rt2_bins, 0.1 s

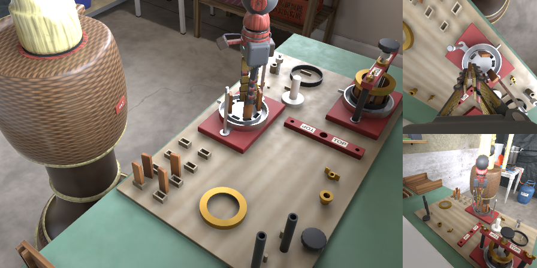R 573 41 899, 0 0 -100, -39 92 0, 8. Camera 663 -780 1530, -19 70 -69, 96 26 0

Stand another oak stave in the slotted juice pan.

0 128 128 127 128 128 129 255
